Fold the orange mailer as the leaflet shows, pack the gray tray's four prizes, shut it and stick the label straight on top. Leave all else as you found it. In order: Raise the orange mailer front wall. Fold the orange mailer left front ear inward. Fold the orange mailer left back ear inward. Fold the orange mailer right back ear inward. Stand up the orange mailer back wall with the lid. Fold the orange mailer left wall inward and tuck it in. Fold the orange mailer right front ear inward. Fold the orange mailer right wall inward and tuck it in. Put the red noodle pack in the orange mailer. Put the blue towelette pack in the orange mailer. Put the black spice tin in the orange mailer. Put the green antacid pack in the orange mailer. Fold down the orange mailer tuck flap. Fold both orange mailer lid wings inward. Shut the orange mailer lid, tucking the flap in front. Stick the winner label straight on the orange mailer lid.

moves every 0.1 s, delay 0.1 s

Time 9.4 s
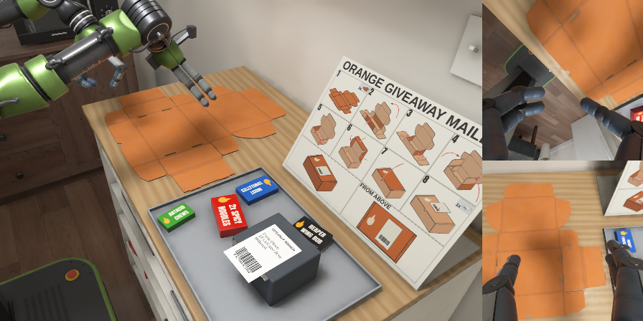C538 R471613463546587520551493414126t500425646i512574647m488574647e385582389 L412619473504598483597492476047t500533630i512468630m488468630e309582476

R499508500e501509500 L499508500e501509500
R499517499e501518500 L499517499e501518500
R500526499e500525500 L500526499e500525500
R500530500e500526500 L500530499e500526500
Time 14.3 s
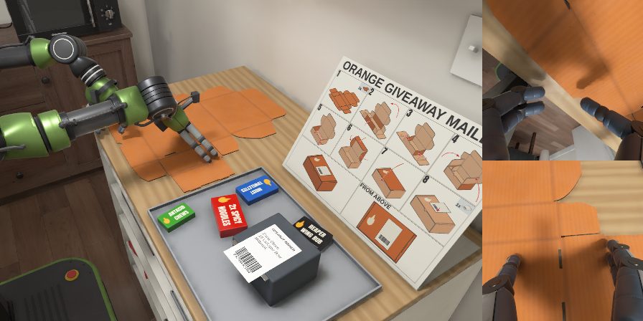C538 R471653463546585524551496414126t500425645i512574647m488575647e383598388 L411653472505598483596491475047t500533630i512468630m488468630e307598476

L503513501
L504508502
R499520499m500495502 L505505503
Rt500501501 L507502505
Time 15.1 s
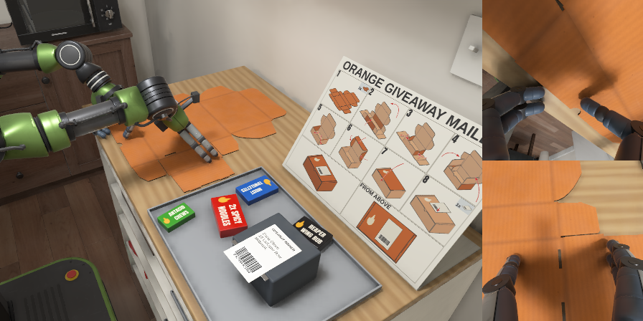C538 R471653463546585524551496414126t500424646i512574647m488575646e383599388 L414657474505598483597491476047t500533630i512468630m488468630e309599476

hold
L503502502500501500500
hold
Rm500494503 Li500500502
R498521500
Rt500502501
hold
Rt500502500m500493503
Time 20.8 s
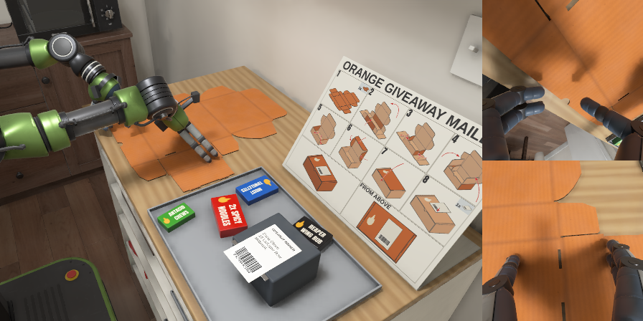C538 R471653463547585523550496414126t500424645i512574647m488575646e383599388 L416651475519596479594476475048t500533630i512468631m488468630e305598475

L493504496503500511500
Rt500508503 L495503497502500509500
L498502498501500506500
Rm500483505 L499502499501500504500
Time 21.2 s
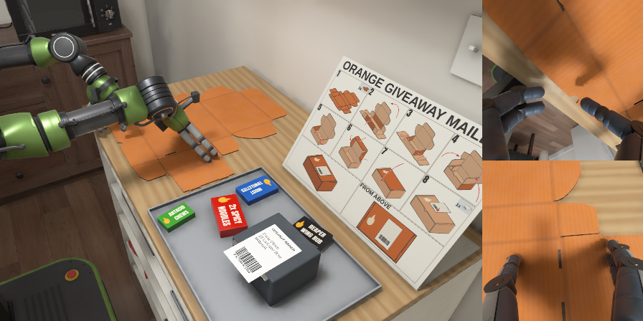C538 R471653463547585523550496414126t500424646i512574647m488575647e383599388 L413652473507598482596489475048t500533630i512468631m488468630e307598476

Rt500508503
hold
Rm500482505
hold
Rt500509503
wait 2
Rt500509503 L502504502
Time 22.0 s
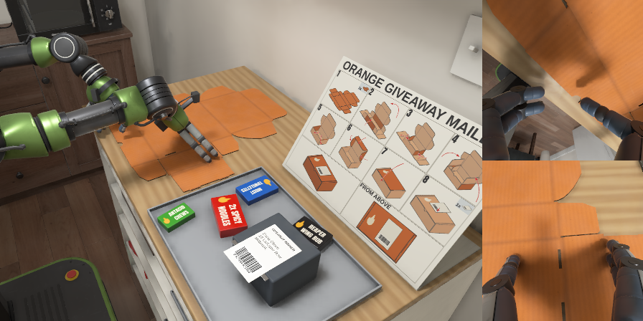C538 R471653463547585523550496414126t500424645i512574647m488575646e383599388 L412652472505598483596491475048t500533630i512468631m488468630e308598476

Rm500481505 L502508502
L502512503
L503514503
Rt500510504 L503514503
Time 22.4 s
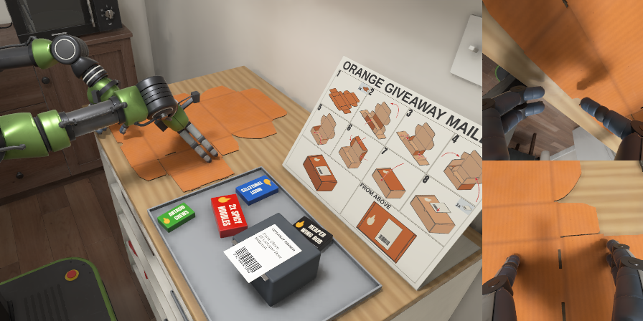C538 R471654463547585523550496414126t500424645i512574647m488575646e383599388 L412654473505598483596491475048t500533630i512468631m488468630e308598476

Rm500480506 L504511503500501500500
L504508503
L505504503
L507503504
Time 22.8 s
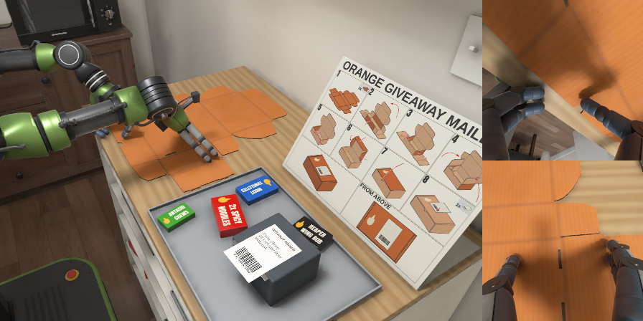C538 R471654463547585523550496414126t500424645i512574647m488575646e383599388 L413657474505598483596491474047t500533630i512468630m488468630e309598476

L508503505
Rm500479506 L508503505i500499502
L507503504
Rt500511504
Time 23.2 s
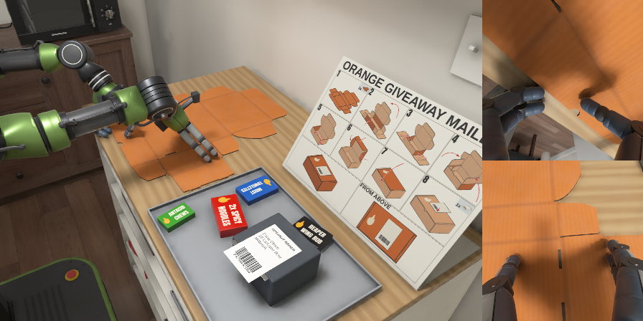C538 R471653463547585523550496414126t500424645i512574647m488575646e383598388 L415657474504598483596491474048t500533630i512467630m488468630e311599476

hold
R498522499t500511505
Li500502502
Rt500512505
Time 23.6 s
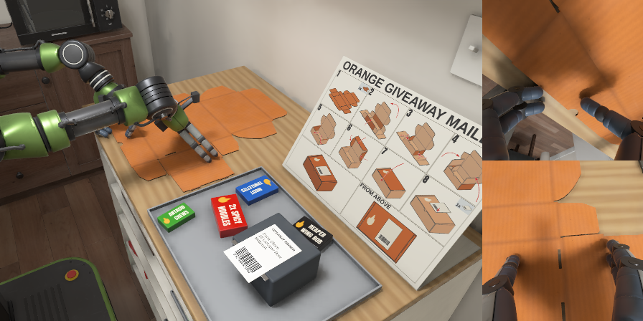C538 R471653463547585523550496414126t500424645i512574647m488575646e383598388 L415657474504599483596492475048t500533630i512466630m488468630e311599476

Rm500478507
Li500503502
Rt500512504
L504503504499501498500
Rm500478506 L504502504498501497500i500503502
L504501504498501495500i500504502
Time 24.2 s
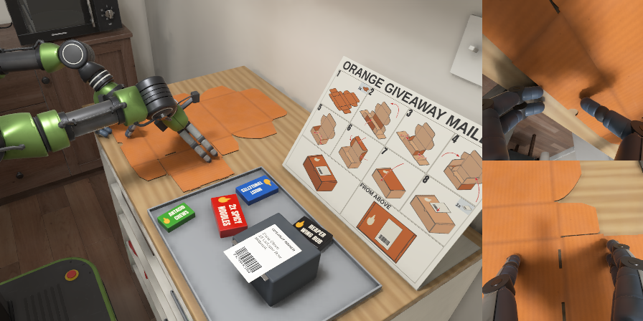C538 R471653463547585523550496414126t500425645i512574647m488575647e383598388 L415657474506598483596490475048t500533630i512466631m488468630e311599476

Rm500477506 L503500504498501493500i500504502
L503500504498501492500
L504500504498501492500i500505501
hold
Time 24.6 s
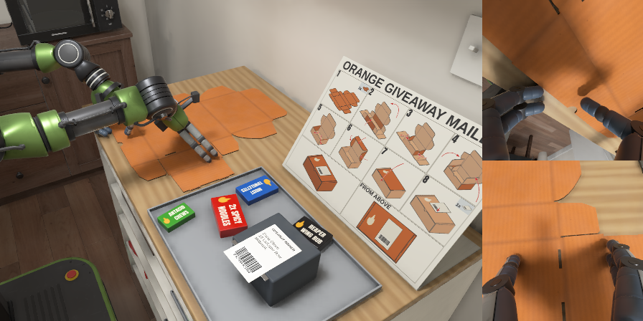C538 R471653463547585523550496413126t500425645i512574647m488575647e383599388 L415656475512597481595483475048t500533630i512466632m488468630e308598476

Rt500512504 L504501504499501496500
L505501503499501497500i500506500
Rm500476506 L505500503499501496500i500506499
L505500504499501496500
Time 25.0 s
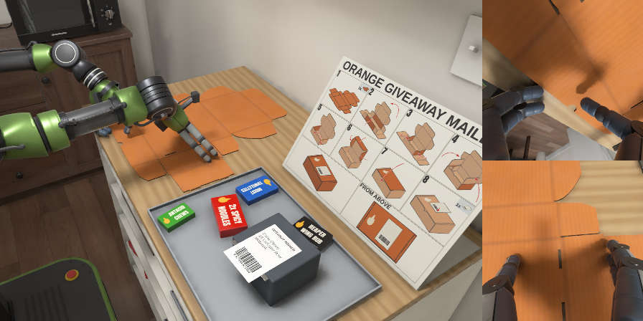C538 R471653463547585523550496413126t500425645i512574647m488575647e383599388 L415656475516597480595479475048t500533630i512466632m488468630e306598475

L505499504499501495500
Rt500513504m500476505 L505499504499501495500i500507498
L505498503499501495500
Li500508497
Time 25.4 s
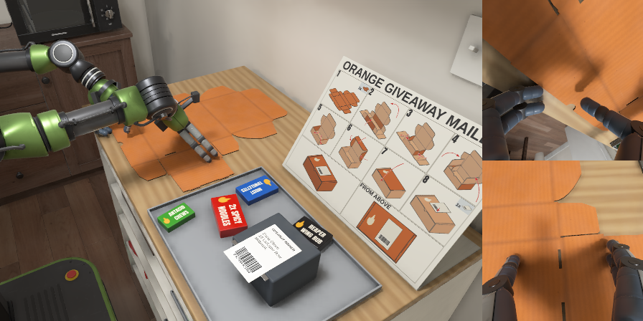C538 R471653463547585523550496413126t500424645i512574647m488575646e383599388 L415655475521595478594474476049t500533630i512466632m488468630e304598474

Rt500513505m500475506
L505499503i500509496
Rm500474507 L505498503i500510496
L506497503
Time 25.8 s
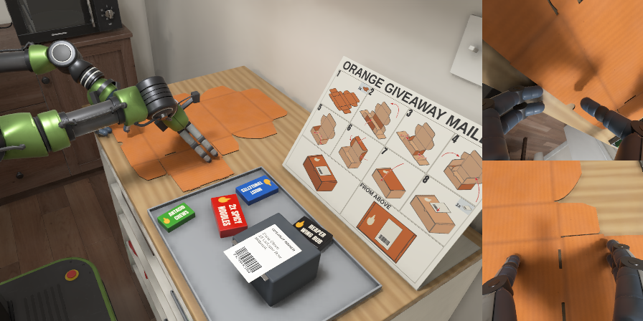C538 R471654463547585523550496413126t500424645i512574647m488575646e383599388 L415655475522595478593472476049t500533630i512466632m488468630e303598474

L506497503i500510496
Rm500474507 L506496503
L506495503i500511496
Rm500473507 L507495503i500511496
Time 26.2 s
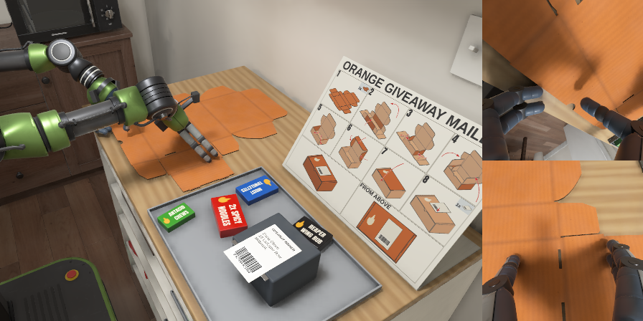C538 R471653463547585523550496413126t500424645i512574647m488575646e383599388 L415654475522595478593472476049t500533630i512466631m488468630e303598474

Rt500514505 L507494504i500512496
L508494504i500512495
Rm500473508 L508493504
L508494504i500513495
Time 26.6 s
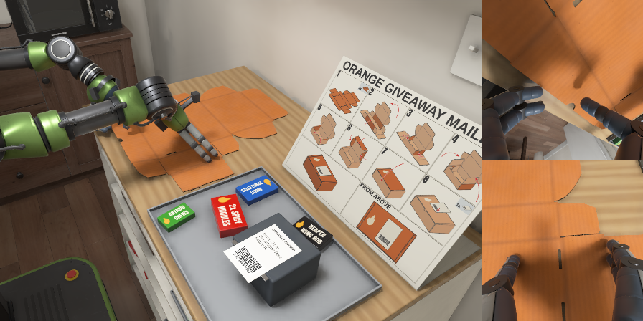C538 R471653463547585523550496413126t500424645i512574647m488575646e383599388 L415652475522595478593473476049t500533630i512466631m488468630e303598474

Rm500472508 L507495503
Rt500514506m500472507 L507497503i500513495
Li500513495
Li500513495
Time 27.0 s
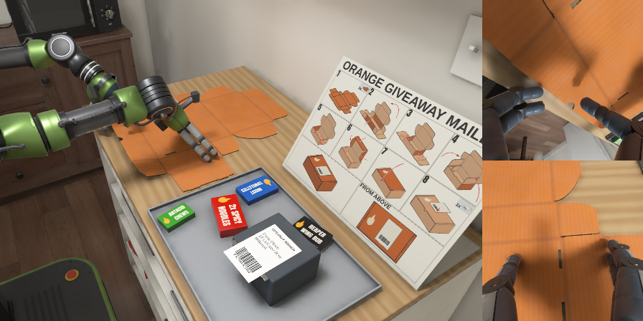C538 R471653463547585523549496413126t500425646i512574647m488575647e383599388 L415651475522595478593472476048t500533630i512466630m488468630e303598474

Rt500514505 Li500514495
hold
Rm500472506
Rt500514504 L508496503
L509493504i500514495
L513488506502501500500i500515495
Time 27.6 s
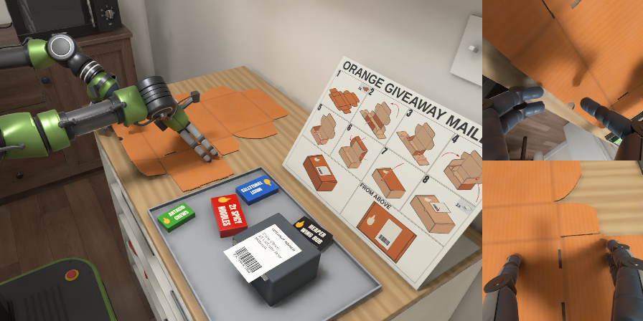C538 R471653463547585523549496413126t500425646i512574647m488574647e383599388 L416650476523595478593472476046t500533630i512470629m488468630e304598474

L513487507503500501500i500498502
L516484509505499501500i500490504
Rm500472506 L519484510507500501500i500489504
Rt500515505 L524487512509503500500
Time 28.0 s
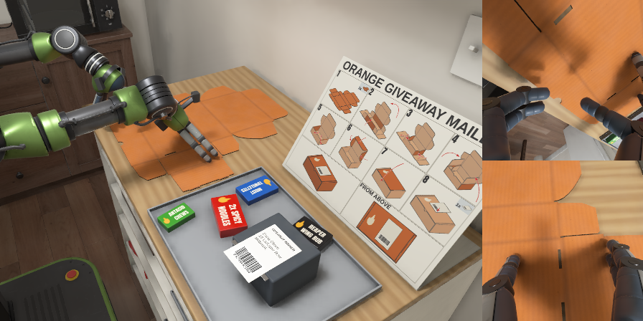C538 R471653463547585523549496413126t500424645i512574647m488574647e383599388 L420645478522596482593474475045t500533630i512473629m488468630e307598475

L526493513509506500500
L529500515507510499500
L530505516505513498500
L530508516502513498500
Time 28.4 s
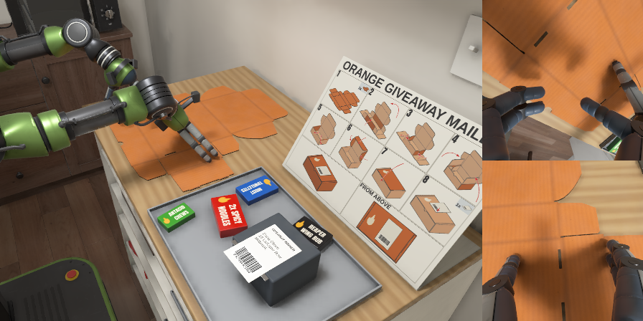C538 R471653464547585523549496413126t500424645i512574647m488574646e383599388 L429643483522597490590476465047t500533630i512469630m488468630e316599477

L528510516500512498500
L523511513500508499500
Rm500471506 L517510510500506499500
Rt500516505 L509506505500505500500
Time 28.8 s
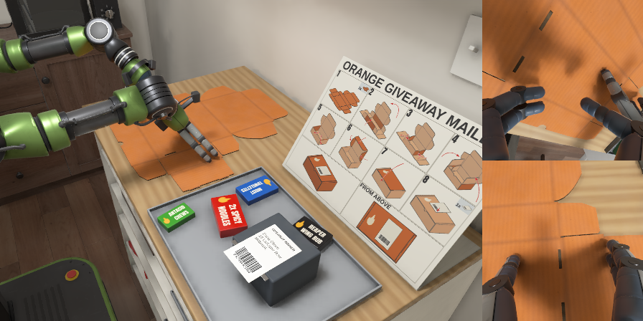C538 R471653464547585523549496413126t500424645i512574647m488574646e383599388 L437646487522597488585474453047t500533630i512468630m488468630e327599480

L501502500500505500500
L493497496501509502500
Rm500471507 L486493491502513503500
L479489487503517504500
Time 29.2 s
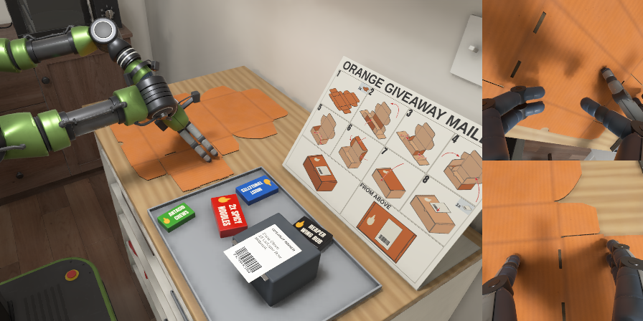C538 R471653464547585523549496413126t500425645i512574647m488574646e383599388 L437646487521597487580475446047t500533630i512468630m488468630e329598480

L473487484504519505500
L469484484506520506500
Rt500516506m500470507 L468483487508519505500
L467483497510515502500
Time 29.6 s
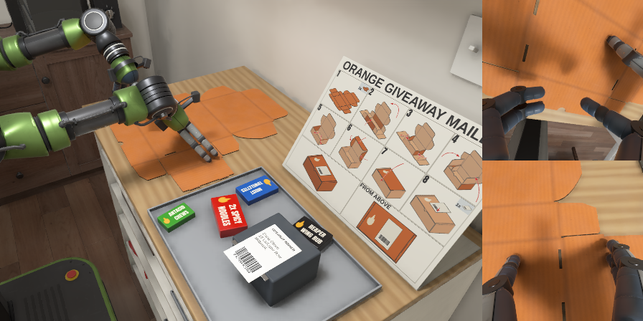C538 R471653464547585523549496413126t500425645i512574647m488575646e383599388 L427641481513599489567483428047t500533630i512468630m488468630e326599479

L466486507513510498500
L466490519515506494500
Rm500470507 L467495527517502491500
L471502529516501490500
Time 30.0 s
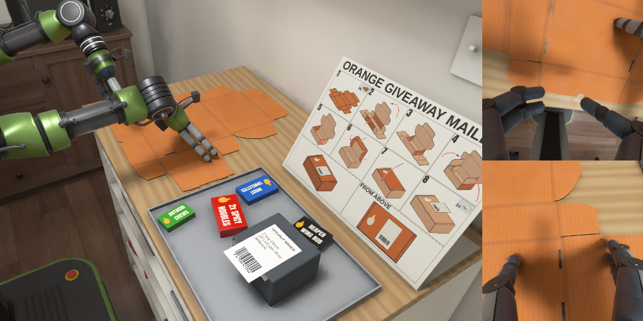C538 R471653464547585523549496413126t500425646i512574647m488574646e383599388 L413635486518598506557494418047t500533630i512468630m488468630e312599476

L476508526514500490500
L484516519510500493500
L490522512506500496500
L497522506503500498500
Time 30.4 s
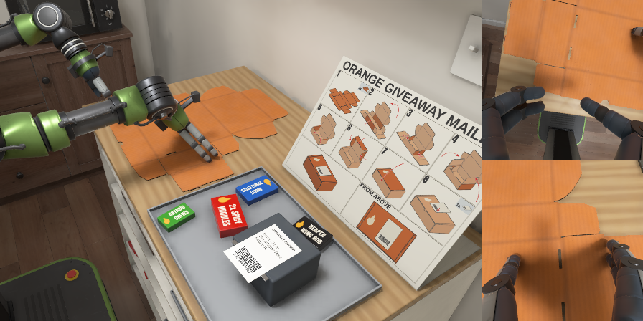C538 R471653464547585523549496413126t500425646i512574647m488574646e383599388 L406638493527595518557499418047t500533630i512468630m488468630e301597472

Rm500469508 L500518503
L502512501
hold
Rt500516505 L502503501
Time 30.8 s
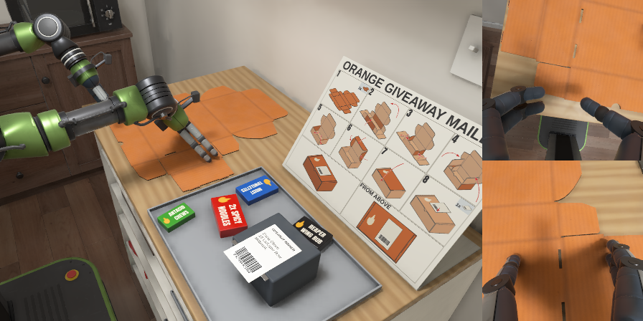C538 R471653464547585523549496413126t500425646i512574647m488574647e383599388 L405644494528594520557500418047t500533630i512468630m488468630e299597471

hold
Rm500469507
Rm500469506
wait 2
R498521498 L502502498498498500500
R498519498t500517505m500470506 L501502495496496499500
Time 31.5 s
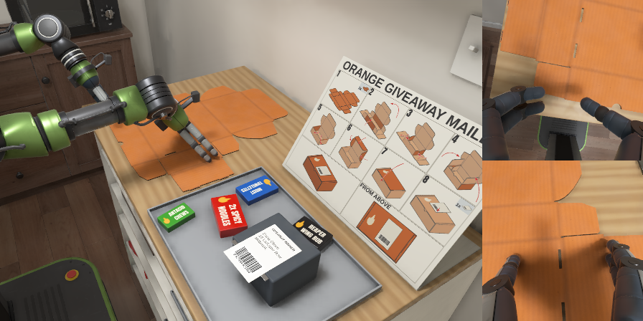C538 R471653464547585523549496413126t500425645i512574647m488574647e383599388 L405644494529594519557499418047t500533630i512468630m488468630e298597471

R498515498 L499503490493492498500
R498512497 L498504487490489497500
R495509497m500474505 L496505483488487496500
R493506496m500476505 L495505481487485496500
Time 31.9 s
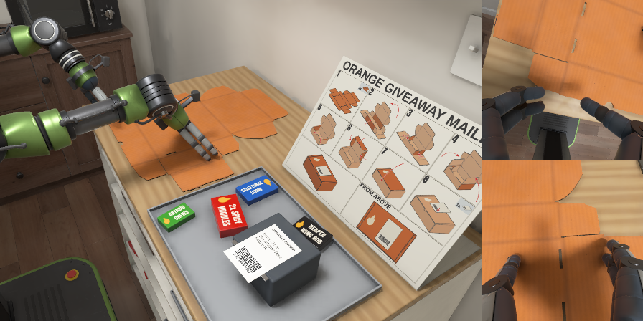C538 R471653464547586522550495413126t500426646i512574647m488567649e383599388 L405645490530595513566489426047t500533630i512468630m488468630e294596470

R488505495t500515505m500480504 L494504479486485496500
R483505494497498500500m500482504 L494504478486484495500
R479505494t500510504m500486503 L493504479486484495500
R477506494t500507502m500490502 L492505479486484495500
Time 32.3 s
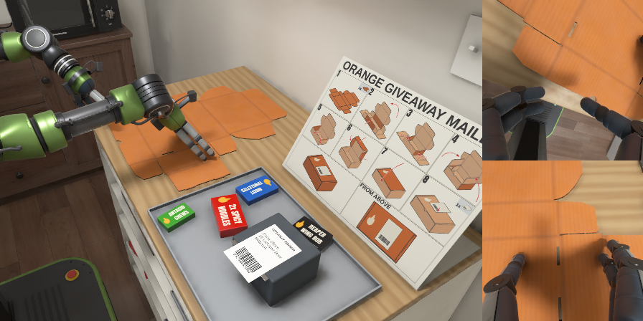C538 R468653462546586523551495414118t500433648i512574647m488562651e381599387 L403646483532595504577476440047t500533630i512468630m488468630e289594469

R477507494t500503501m500493501 L492505479486485495500
R478507494t500501500m500496501 L493505479486485495500
R481507495496499500500t500498500m500499500 L494505481487485495500
R484507496t500497500m500501500 L494504482488486495500
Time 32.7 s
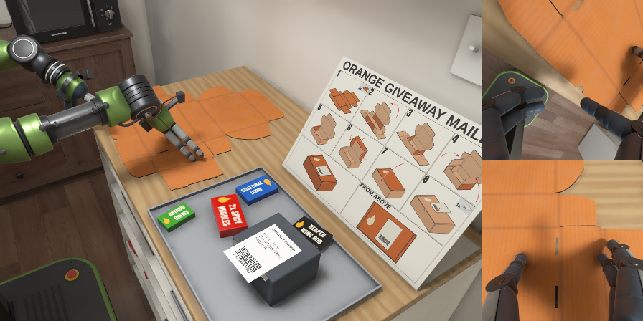C538 R461652461546586523551495414117t500434649i512574647m488562651e376599383 L401648475537593495584464461047t500533630i512468630m488468630e282591471

R488507496t500496499m500503499 L495503486491490496500
R492507497497499500500t500496499m500505499 L497502490493493497500
Rt500496498m500507498 L498502494496496499500
Rt500497498m500508497 L499501496
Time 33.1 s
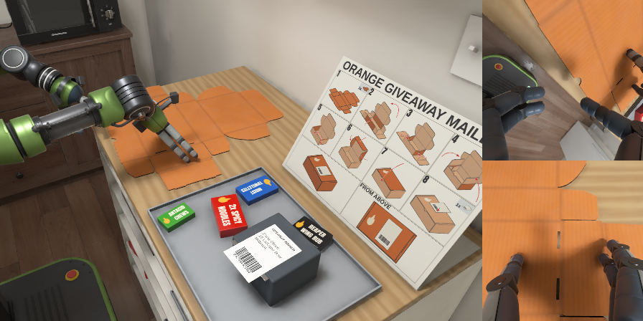C538 R458653460546586522552495415123t500429648i512574647m488564650e373599381 L399649471542590489587456476047t500533630i512468630m488468630e277589474

Rt500496498m500510497 L500501498499499500500
Rt500496498m500512496
Rt500496498m500513495
Rm500515494
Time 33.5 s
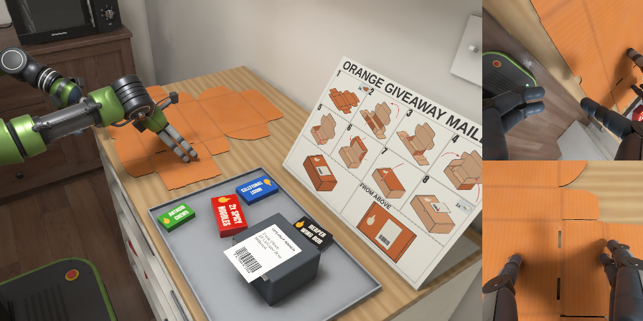C538 R458653461546586522552494415126t500426646i512574647m488565650e373599381 L399649470542590489587456477047t500533630i512468630m488468630e276589475

Rt500498499m500515494 L499500499
Rm500516493
Rm500515493
Rm500499500
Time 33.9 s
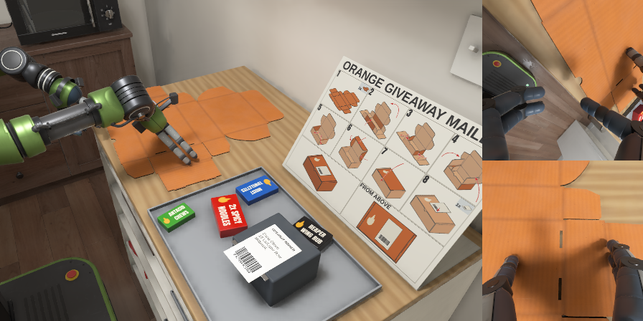C538 R458653460546586522552494415126t500422644i512574647m488579644e373599381 L399649470542590489587456477047t500533630i512468630m488468630e276589475

Rt500502501m500494503 L500500500
L499499500
Rt500503502m500496502 L498499499
Rt500504502m500498501
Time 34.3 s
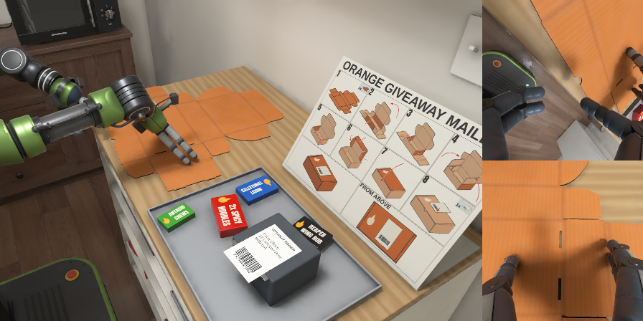C538 R458653460545586522552494415126t500422644i512574647m488576646e373599381 L399649470542590489587456477047t500533630i512468630m488468630e276589475

hold
Rt500504502
Rt500505502
hold
R499505498t500505502
R499508498t500506502
R499511498
R499513498
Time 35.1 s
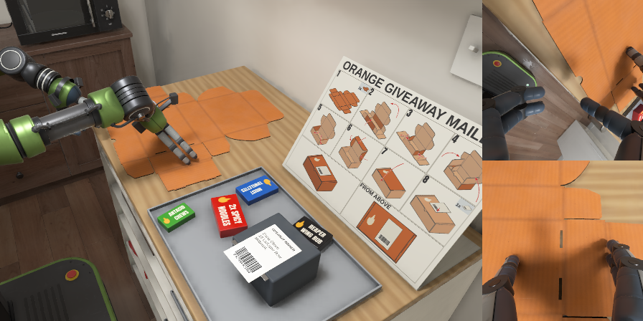C538 R458653460545586523552495415126t500423645i512574647m488574646e373599381 L399649470542590489587456477047t500533630i512468630m488468630e276589475

R499516498t500506503
R499518498
R499519498t500507503
Rm500499501
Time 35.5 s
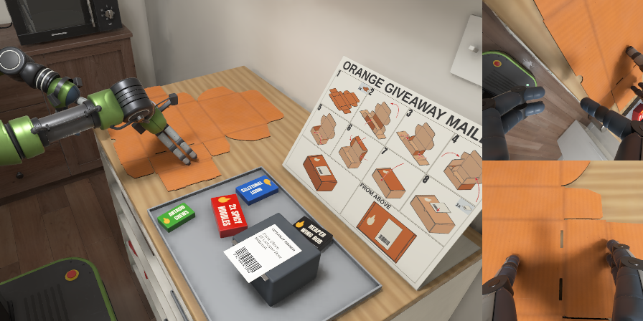C538 R458654460546586524552496415126t500424645i512574647m488575646e373599381 L398649470543590489587456477047t500533630i512468630m488468630e276589475

R500520497m500498501
hold
Rt500506503
R500520497m500497502
hold
Rm500496502
R500519497 L503500501500500501500
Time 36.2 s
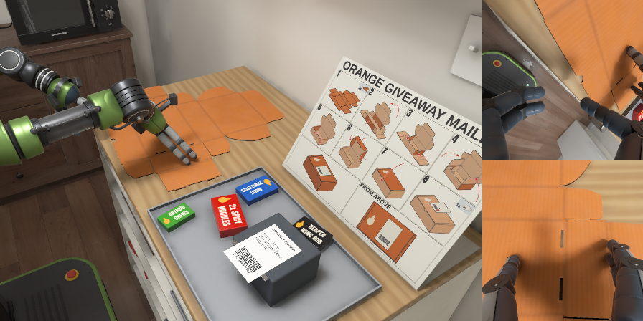C538 R458653461546586524552496415126t500424646i512574647m488575647e373599381 L398649470543590489587456477047t500533630i512468630m488468630e276589475

R500518497m500496501 L505501502500500502500
R500515497t500507503 L508501503500501504500
R500512498 L510502505499501507500
R501508499 L512503507499502510500
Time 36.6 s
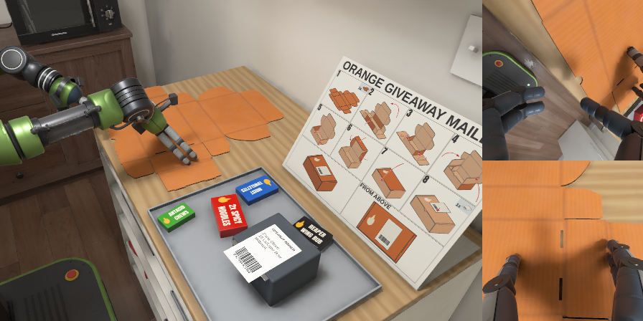C538 R458653460545586524552496415126t500424645i512574647m488575646e373599381 L399649470540591489588458477047t500533630i512468630m488468630e277589475

R504505500t500508503 L513503508498502511500
R508503503 L513503508498502512500
R514503506t500509503 L513502508498502512500
R518503509t500508502m500497501 L513502508499502512500
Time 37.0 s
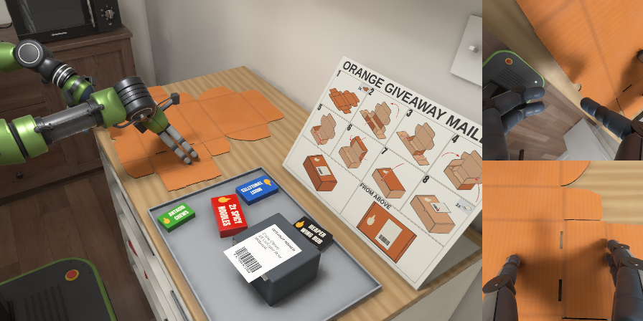C538 R459653461544587523553496415126t500425646i512574647m488573647e374599382 L403650473528595486592469476047t500533630i512468630m488468630e285593473

R521503511 L514502508499502512500
R521504510m500501500 L513503507499502512500
R518504509m500502499 L513503507498502512500
R514504506t500505502 L511503506499501510500
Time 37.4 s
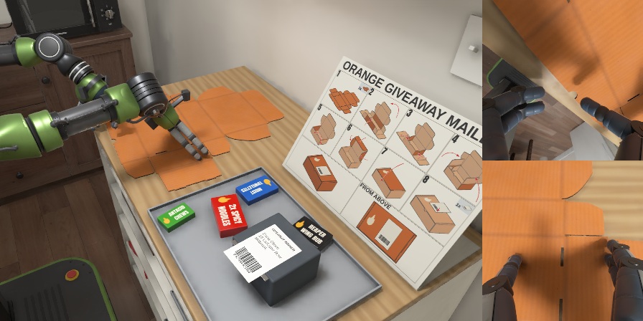C538 R465653465545587523553495415126t500427646i512574647m488572647e380599386 L408651475514598484595482474047t500533630i512468630m488468630e297597474

R509504504m500502499 L508502505499501508500
Rt500504502 L505501503
Rm500501500
L501500500500500501500
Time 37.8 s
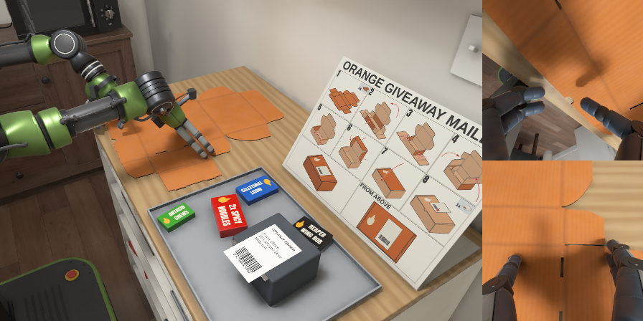C538 R468653466544587523553495415126t500426646i512574647m488574646e383599388 L410652477505598483596491473047t500533630i512468630m488468630e306598475

Rt500504502
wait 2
R501505500t500503502
R501508500
R501511500t500503501
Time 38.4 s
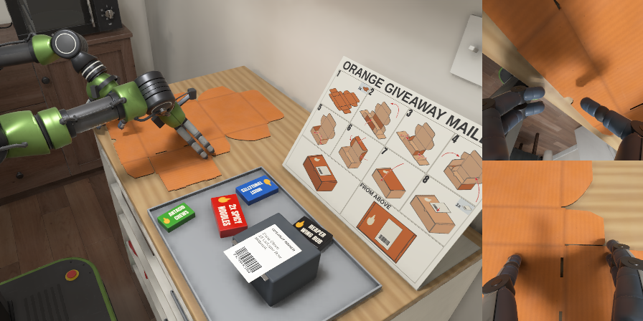C538 R468653466545587523553495415126t500426646i512574647m488574647e383599388 L410652477504598483596491473047t500533630i512468630m488468630e307598475

R500514500
R500516500
R500517500 L500501501
R500519499
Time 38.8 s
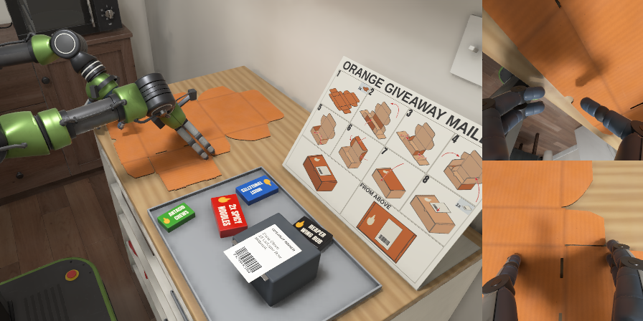C538 R469653466545586524553496415126t500425646i512574647m488575646e383598388 L410652476504598483596491473047t500533630i512468630m488468630e307598475

Rt500503501m500498501
R500520499
Rt500502501
Rm500497501
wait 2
R500521499t500502501m500496502 L500503502500501500500
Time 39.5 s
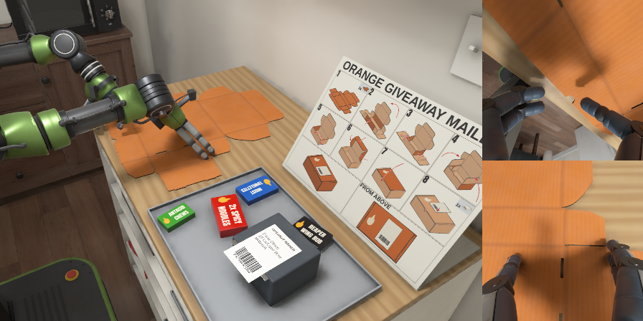C538 R469653466545586525553496415126t500426646i512574647m488575646e383598388 L410652476504598483596491473047t500533630i512468630m488468630e306598475

L498507503500502500500
L496511503500503500500
Rt500502501m500496502 L496514504500504501500
L497513503
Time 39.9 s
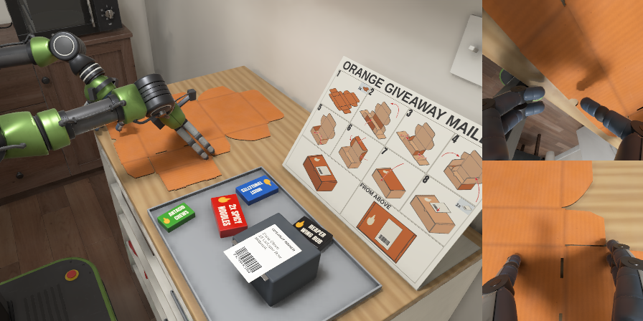C538 R469653466545586525553496415126t500425646i512574647m488575646e383598388 L408654477504598483595491470047t500533630i512468630m488468630e306598475

Rt500501501m500495502 L499511503499503500500
L502508503
L505505504
L507503505500500501500
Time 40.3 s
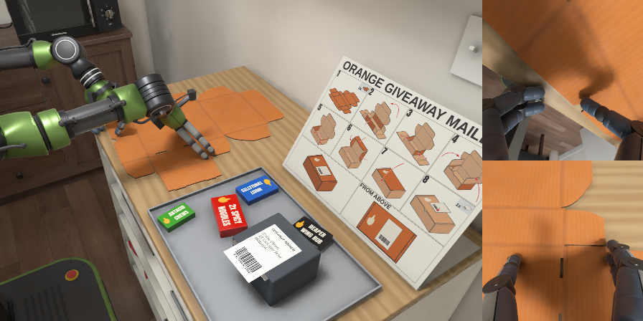C538 R469653466545586525553496415126t500425646i512574647m488575646e383598388 L408657477504598482594490467047t500533630i512469630m488468630e306598475

L508502505i500499501
Rm500495502 L509502505
L508502504500500500500
hold
